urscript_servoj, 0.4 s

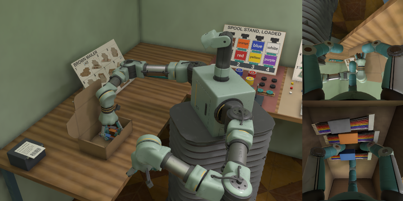R joints 84 37 -87 99 -130 109 98, 510 -180 820, 0 0 -100, -31 95 0, 40, tips 0 -27 146, 24 14 147, -25 14 147. L joints 91 64 -77 110 -88 92 49, 436 222 970, -1 -57 -82, 87 40 -29, 45, tips 0 31 133, 27 -15 132, -26 -15 133. Torso joints 266. Base. Camera 607 1079 1817, -20 -82 -54, -97 25 -1
servoj([1.4665, 0.6464, -1.5163, 1.7298, -2.2740, 1.9104, 1.7188]) # right
rq_move(184) # right
set_thumb([0.000, -0.027, 0.146]) # right
set_index([0.024, 0.014, 0.147]) # right
set_middle([-0.025, 0.014, 0.147]) # right
servoj([1.5903, 1.1212, -1.3448, 1.9229, -1.5378, 1.6082, 0.8484]) # left
rq_move(174) # left
set_thumb([0.000, 0.031, 0.133]) # left
set_index([0.027, -0.015, 0.132]) # left
set_middle([-0.026, -0.015, 0.133]) # left
set_torso([0.266])
set_base([0.000, 0.000, 0.0000])

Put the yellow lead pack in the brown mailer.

servoj([1.5813, 0.6570, -1.5045, 1.7467, -2.2186, 2.0046, 1.6799]) # right
set_index([0.024, 0.013, 0.147]) # right
servoj([1.5904, 1.1218, -1.3445, 1.9239, -1.5377, 1.6080, 0.8489]) # left
set_index([0.026, -0.015, 0.132]) # left
set_middle([-0.027, -0.015, 0.132]) # left
set_base([0.000, 0.000, 0.0004])
